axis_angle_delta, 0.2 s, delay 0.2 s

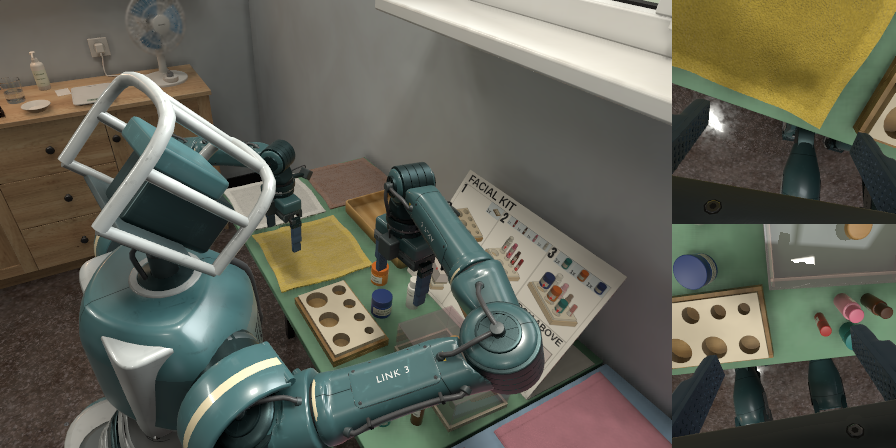R 403 -97 226, 0 0 -100, -4 -100 0, 99. L 360 265 126, 0 0 -100, 0 -100 0, 110. Base. Camera -69 -556 823, 47 66 -59, 82 -58 1

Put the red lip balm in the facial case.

right position: -1.6 -1.4 -2.9; rotation: 0.00 0.00 -1.00 12.7; gripper: 7.8
